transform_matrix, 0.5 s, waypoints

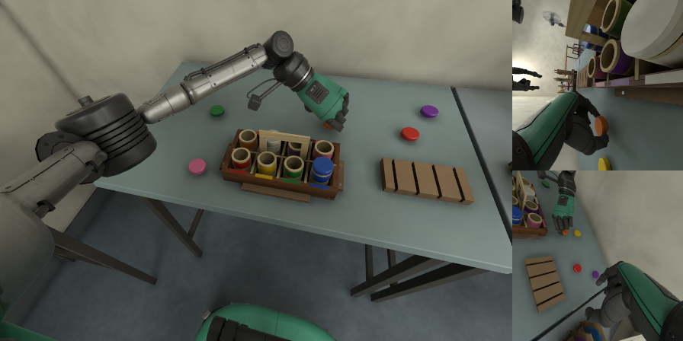R 519 -320 189, 10 -13 -99, 81 58 0, 30, tips 15 16 124, 15 78 126, 7 44 74, -10 40 66, -21 39 59. L 614 -38 27, 44 -37 -82, 65 76 0, 21, tips 15 -21 124, 15 -70 125, 6 -44 70, -10 -40 63, -21 -39 57. Base. Camera 159 20 428, 55 18 -81, 24 -97 -5
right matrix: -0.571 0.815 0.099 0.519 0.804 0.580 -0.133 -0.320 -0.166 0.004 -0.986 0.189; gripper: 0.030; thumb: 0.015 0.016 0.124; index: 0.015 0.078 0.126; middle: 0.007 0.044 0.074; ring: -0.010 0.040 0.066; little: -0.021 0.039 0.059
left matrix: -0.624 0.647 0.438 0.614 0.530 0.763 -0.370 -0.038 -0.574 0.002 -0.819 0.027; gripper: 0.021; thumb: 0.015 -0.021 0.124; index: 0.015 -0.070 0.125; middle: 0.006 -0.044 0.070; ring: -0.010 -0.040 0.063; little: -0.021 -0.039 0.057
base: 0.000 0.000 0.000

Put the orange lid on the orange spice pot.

right matrix: -0.571 0.815 0.100 0.519 0.804 0.580 -0.132 -0.320 -0.166 0.004 -0.986 0.189; thumb: 0.015 0.015 0.124
left matrix: -0.622 0.656 0.428 0.608 0.536 0.755 -0.378 -0.028 -0.571 -0.006 -0.821 0.124; gripper: 0.006; thumb: 0.016 -0.035 0.121; index: 0.016 -0.057 0.122; middle: 0.006 -0.044 0.064; ring: -0.010 -0.041 0.057; little: -0.021 -0.040 0.052
